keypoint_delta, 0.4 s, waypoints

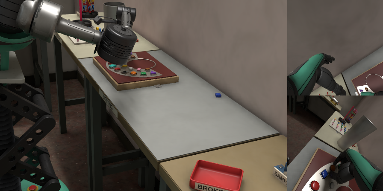R -96 518 1490, 0 100 1, -24 -1 97, 12, tips 15 28 124, 15 65 125, 7 44 69, -10 41 61, -21 40 55. L 19 192 1538, 0 100 0, -92 0 -39, 96, tips 15 12 123, 21 -106 124, 4 -106 125, -13 -107 122, -28 -104 102. Base. Camera 563, 1 42 91, 100 -3 0

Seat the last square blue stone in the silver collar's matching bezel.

R538470466514501495511501508t501496500i500504500m500500502r500499503l500499503 L500500500 B500500500
